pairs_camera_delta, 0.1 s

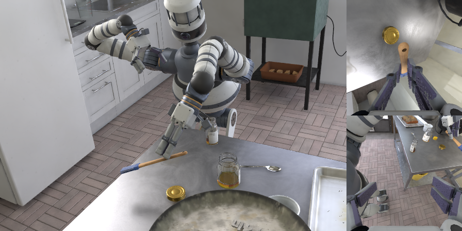R -77 -199 1577, 55 82 -17, -69 33 -65, 120. L -22 106 1143, -47 88 -1, -25 -15 -96, 15. Camera 778, -9 -87 -49

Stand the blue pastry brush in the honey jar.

R: position x=+0 y=+0 z=+0 rotation rx=+0.0 ry=+0.0 rz=+0.1 | L: position x=+29 y=-37 z=-18 rotation rx=-7.7 ry=+13.3 rz=-4.8 grip=-3
